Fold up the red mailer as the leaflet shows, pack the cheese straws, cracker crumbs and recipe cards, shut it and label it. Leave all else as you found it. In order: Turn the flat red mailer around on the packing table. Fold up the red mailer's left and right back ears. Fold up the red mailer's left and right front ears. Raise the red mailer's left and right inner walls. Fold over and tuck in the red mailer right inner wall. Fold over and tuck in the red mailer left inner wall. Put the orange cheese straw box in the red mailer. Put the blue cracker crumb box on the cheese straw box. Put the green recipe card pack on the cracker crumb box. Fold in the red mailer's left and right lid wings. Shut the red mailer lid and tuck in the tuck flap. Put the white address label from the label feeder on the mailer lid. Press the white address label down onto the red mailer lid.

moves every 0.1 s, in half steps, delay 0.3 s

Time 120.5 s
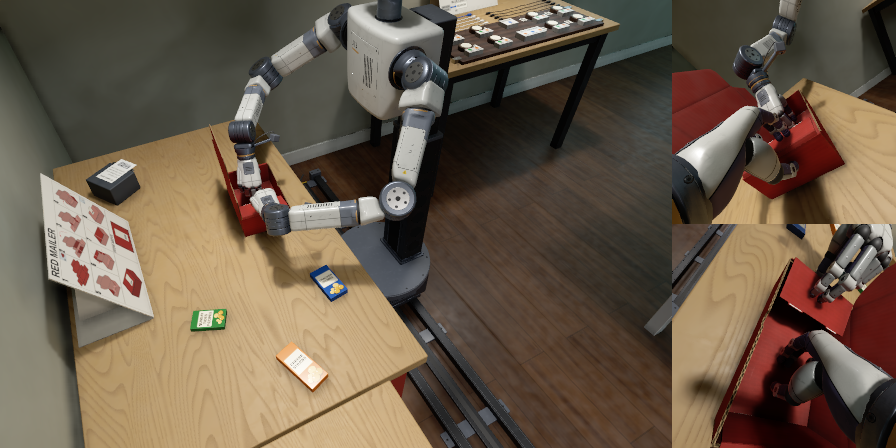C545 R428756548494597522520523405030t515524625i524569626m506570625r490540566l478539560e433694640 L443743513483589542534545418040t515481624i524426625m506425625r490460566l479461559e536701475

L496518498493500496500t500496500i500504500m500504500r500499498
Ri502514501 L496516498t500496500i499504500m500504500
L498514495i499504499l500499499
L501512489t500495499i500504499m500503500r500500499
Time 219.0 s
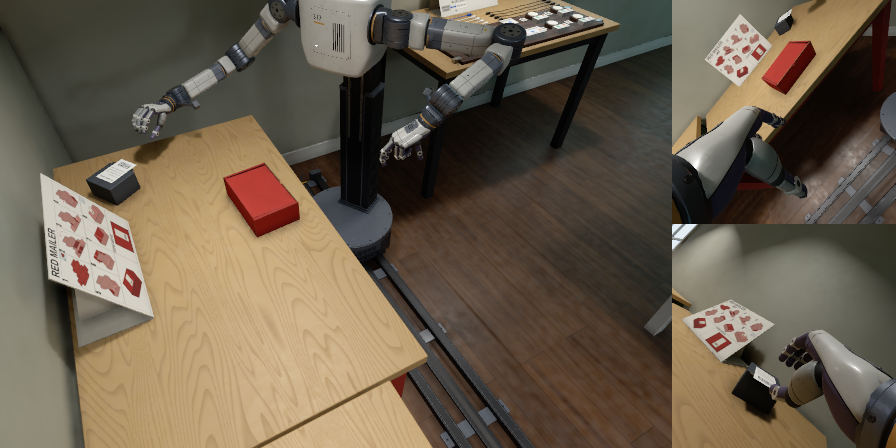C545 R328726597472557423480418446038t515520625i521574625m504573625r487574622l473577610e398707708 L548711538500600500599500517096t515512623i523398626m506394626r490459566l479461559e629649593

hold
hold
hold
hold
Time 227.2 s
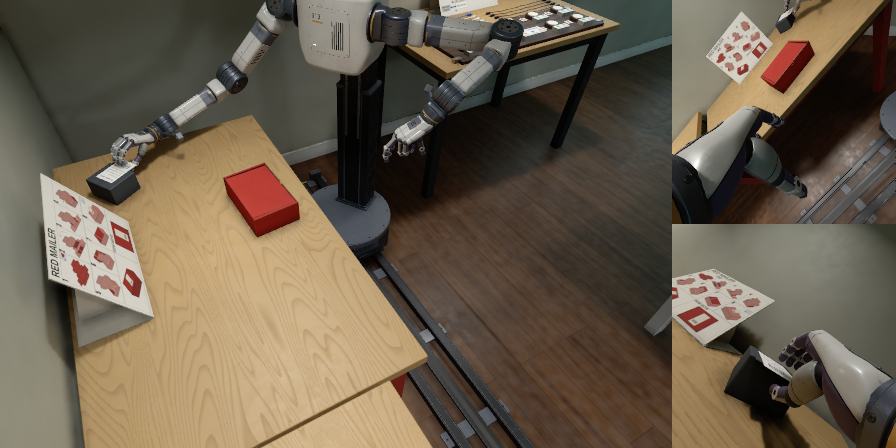C545 R311742574460557428472418450038t515520625i521574625m504573625r487574622l473577610e394712671 L550712541500600500598500519096t515512623i523398626m506394626r490459566l479461559e629649602

hold
Rt500506500i500496500m500495500r500494500l500497500
hold
Rt500506500i500496500m500495500r500494500l500497500
Rt500505500i500496500m500495500r500494500l500496500
Rt500505500i500496500m500495500r500494500
Rt500505500i500496500m500495500r500494500l500496500
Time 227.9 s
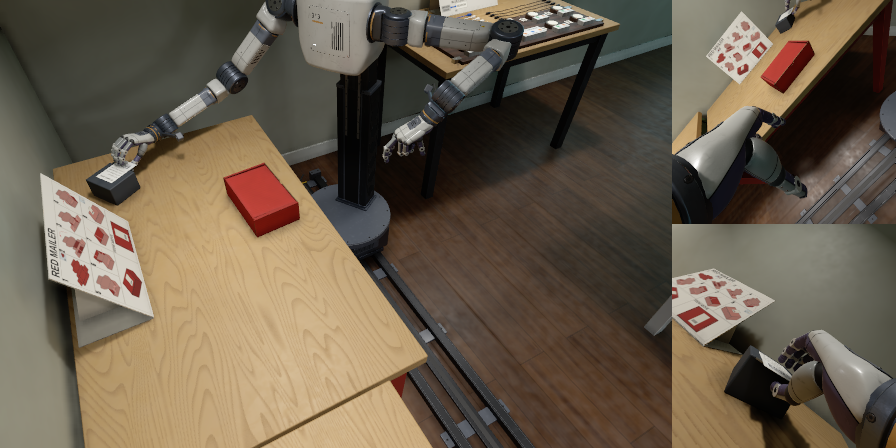C545 R311742574460557428472418450030t515525625i521570625m504569625r487569622l473574610e394712671 L550712541500600500598500519096t515512623i523398626m506394626r490459566l479461559e629649602

Rt500505500i500496500m500495500r500494500l500495500
Rt500505500i500496500m500495500r500494500l500495500
Rt500505500i500496500m500495500r500494500l500494500
Rt500505500i500496500m500494500r500494500l500494500
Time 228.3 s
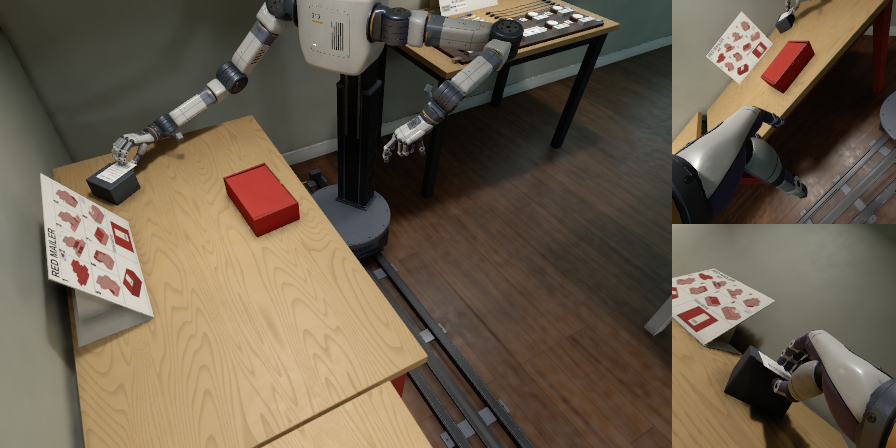C545 R311742574460557428472418450019t515530625i521566625m504563625r487562622l472570610e394712671 L550712541500600500598500519096t515512623i523398626m506394626r490459566l479461559e629649602

Rt500505500i500496500m500494500r500494500l500494500
Rt500505500i500496500m500494500l500494500
Rt500501499i500495500m500500499r500498499l500494499
Rt500500499i500495500l500494499
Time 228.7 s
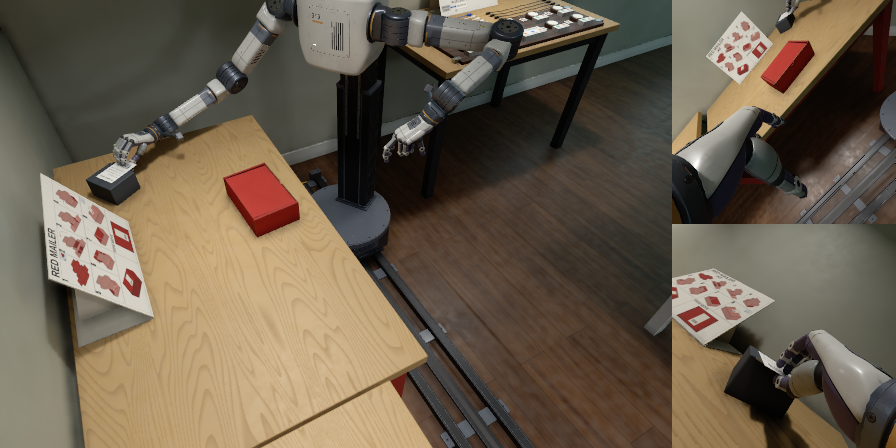C545 R311742574460557428472418450008t515536625i521561625m504557626r487555622l472562610e394712671 L550712541500600500598500519096t515512623i523398626m506394626r490459566l479461559e629649602

Ri500495500l500495500
Rt500501500i500499500m500499500
Rt501511497i500497498m500496499
Rt502519494i499493497m500495498r501498499
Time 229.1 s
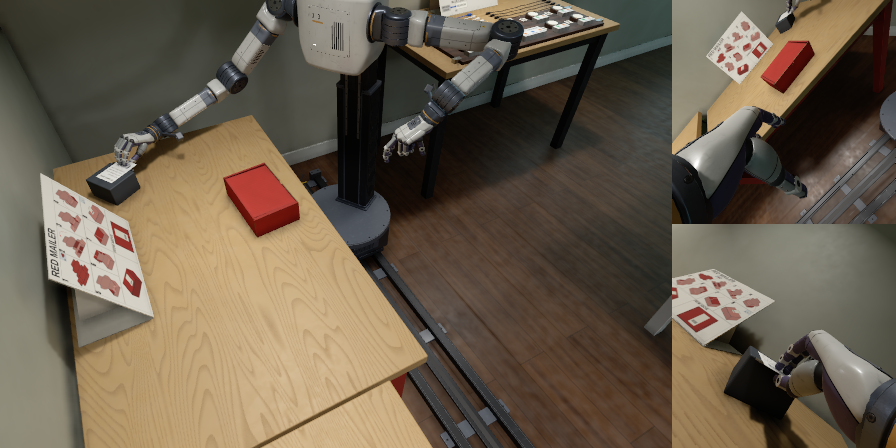C545 R311741574460557428472418450005t515537624i521556626m504557625r487553622l472555609e394712671 L550712541500600500598500519096t515512623i523398626m506394626r490459566l479461559e629649602

Rt502522491i499490495m500493497r501497499
R502502504t502517493i499489495m501492496r501495498
R504502507i499488495
R508500514t502515494
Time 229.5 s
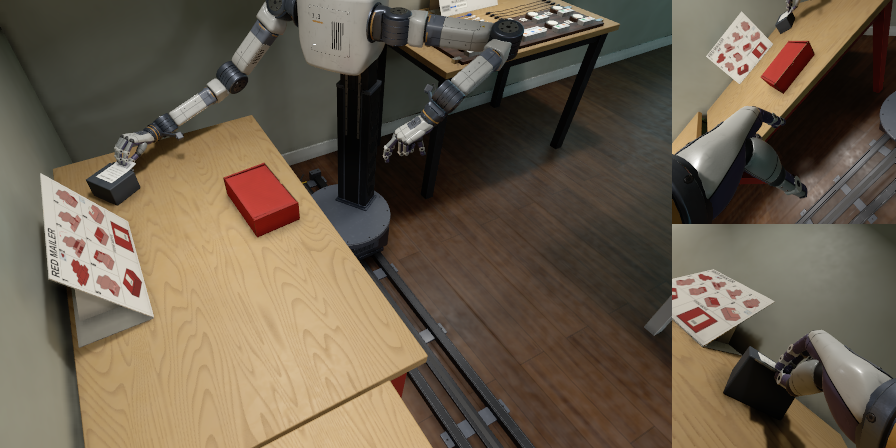C545 R311741574460557428472418450000t515542623i521556625m504556626r487554622l472553610e394712671 L550712541500600500598500519096t515512623i523398626m506394626r490459566l479461559e629649602

R512496521
R516490530
R519480535r501494497l500499500
R519470535
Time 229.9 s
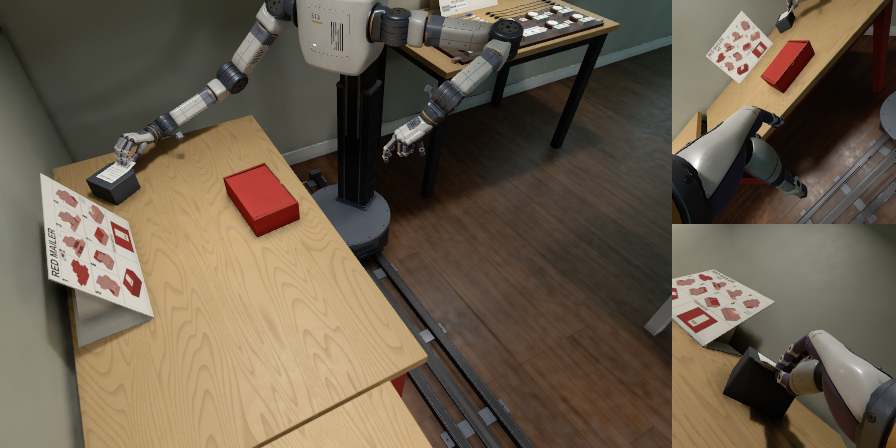C545 R311741574460557428472418450000t515543623i521555625m505556625r487554622l472553610e395712673 L550712541500600500598500519096t515512623i523398626m506394626r490459566l479461559e629649602

R517464532r500499500
R516454530
R516442530500500500500
R515432526
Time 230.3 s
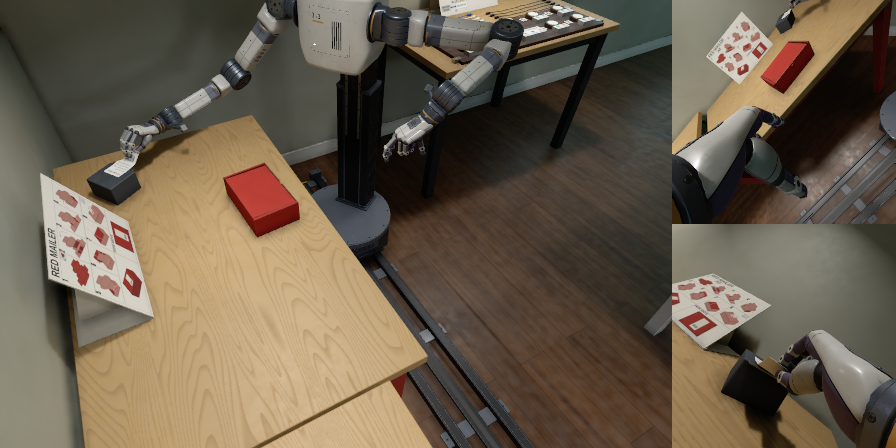C545 R315736581460557429472418450000t515544623i520554625m505554624r488548619l472552610e396714683 L550712542500600500598500519096t515512623i523398626m506394626r490459566l479461559e629649602

R512428521
R507434512
R505444509
R505456504
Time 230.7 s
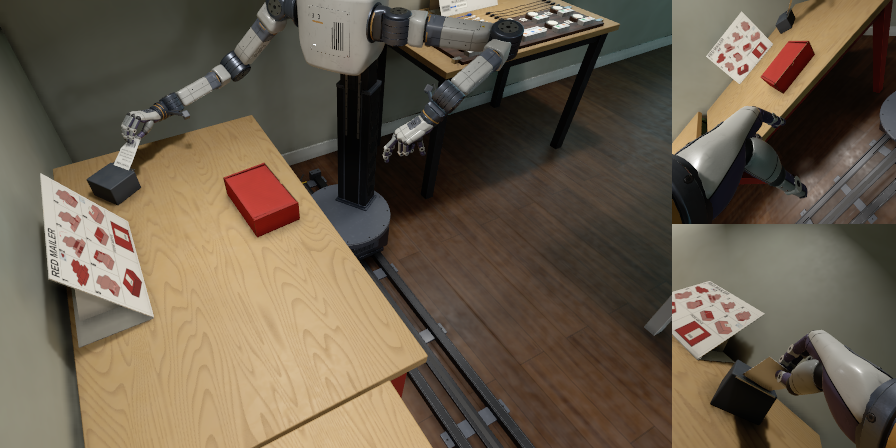C545 R318724587460557429472418450000t515544623i520554625m505554624r488549621l472552610e394711696 L550712541500600500598500519096t515512623i523398626m506394626r490459566l479461559e629649602

R504472503
R501486502
hold
hold
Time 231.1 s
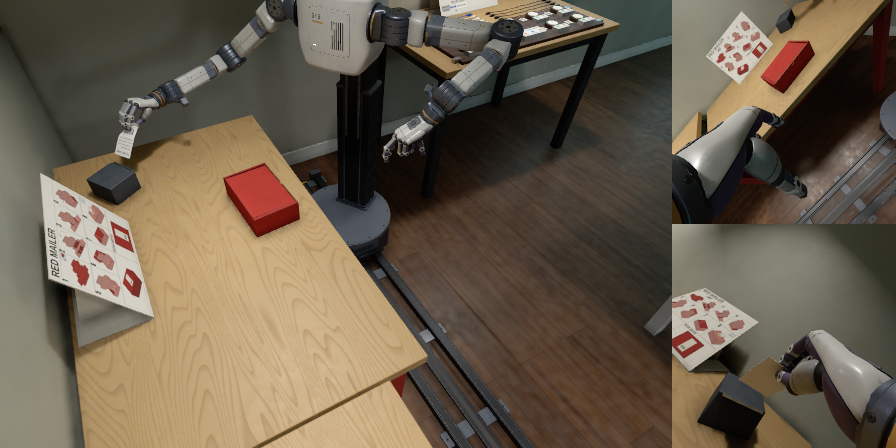C545 R319714588460557429472418450000t515544623i520554625m505554624r488549621l472552610e389705703 L550712541500600500598500519096t515512623i523398626m506394626r490459566l479461559e629649602

hold
hold
hold
hold
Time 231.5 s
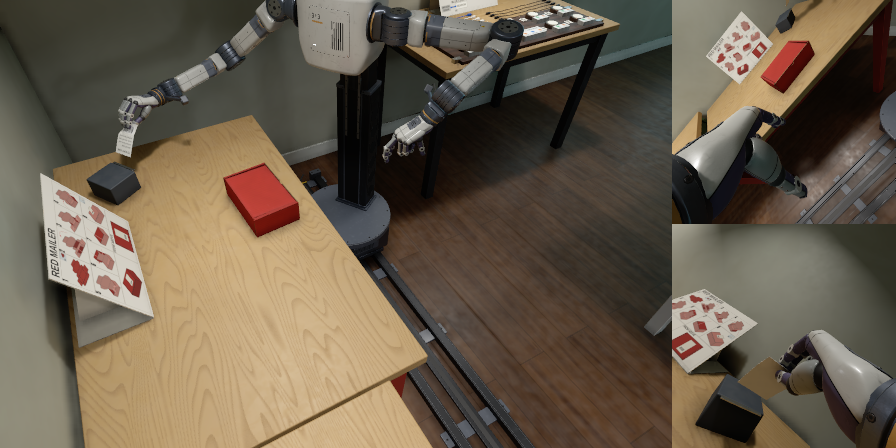C545 R319713589460557429472418450000t515544623i520554625m505554624r488549621l472552610e389704704 L550712541500600500598500519096t515512623i523398626m506394626r490459566l479461559e629649602

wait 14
Rt501513494i500489495
hold
hold
hold
hold
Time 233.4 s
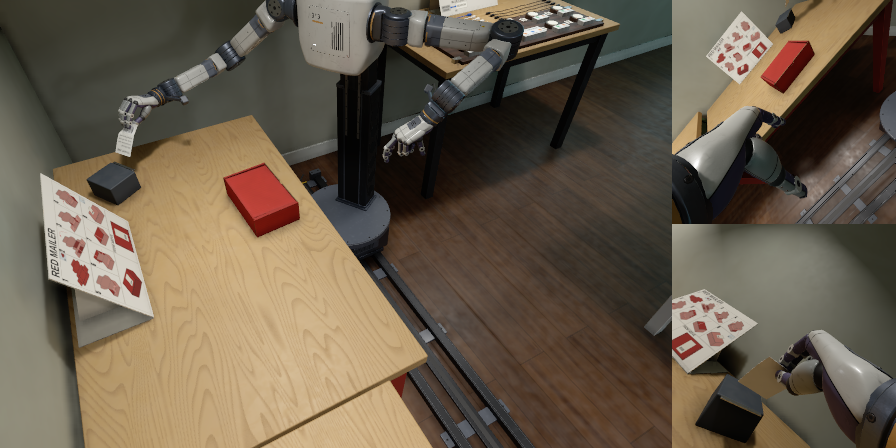C545 R319713589460557429472418450000t515544623i521554625m505554624r488549621l472552610e389704704 L550712541500600500598500519096t515512623i523398626m506394626r490459566l479461559e629649602

hold
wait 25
Rt502513495i499490496m500493497
hold
hold
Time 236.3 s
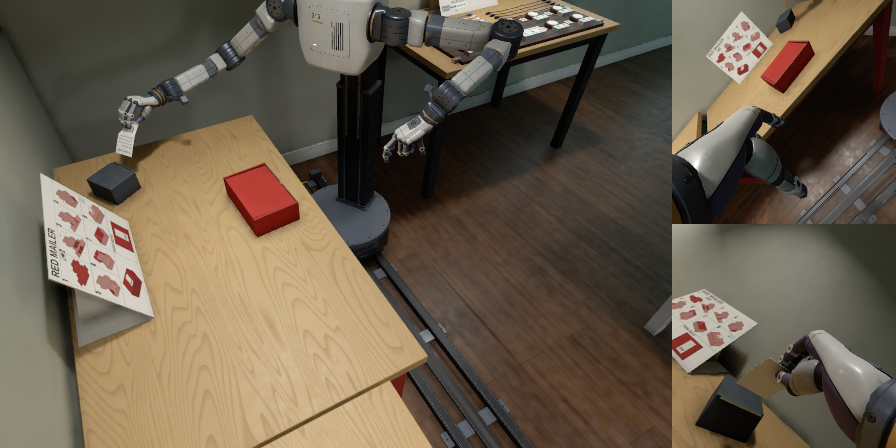C545 R319713589460557429472418450000t515543623i521553624m505554624r488549621l472552610e389704704 L550712541500600500598500519096t515512623i523398626m506394626r490459566l479461559e629649602

hold
hold
hold
hold
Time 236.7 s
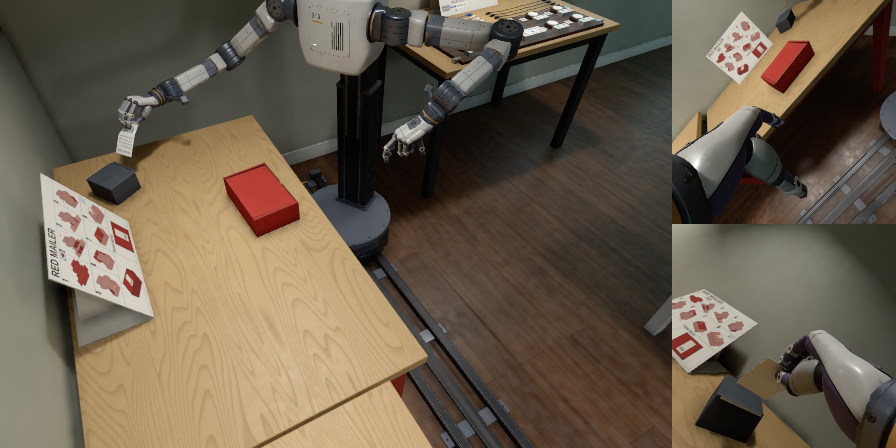C545 R319713589460557429472418450000t516542623i521553624m505553624r488549621l472552610e389704704 L550712541500600500598500519096t515512623i523398626m506394626r490459566l479461559e629649602

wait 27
B503505494
B509514484
B516525473
R502500492 B523535462
B527543453
B528550447
